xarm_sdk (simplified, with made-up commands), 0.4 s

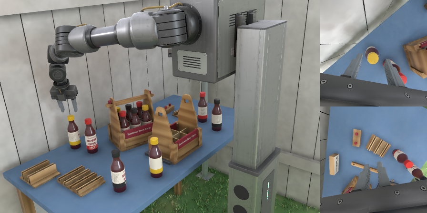R 501 -340 282, 0 0 -100, -84 -55 0, 18. L 695 265 206, 16 -20 -97, -79 -61 0, 52. Base. Camera -541 1003 741, 62 -69 -37, -76 -65 -5
right.set_servo_cartesian([500.9, -339.8, 281.9, 179.8, 0.1, -56.8])
right.set_gripper_position(137)
left.set_servo_cartesian([695.0, 264.8, 205.7, -179.9, -15.0, -52.4])
left.set_gripper_position(399)
base.move(0.0, 0.0, 0.0)

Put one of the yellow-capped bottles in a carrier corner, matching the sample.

right.set_servo_cartesian([501.0, -340.0, 281.8, 179.8, 0.2, -56.8])
left.set_servo_cartesian([694.5, 264.0, 196.2, -180.0, -15.0, -52.4])
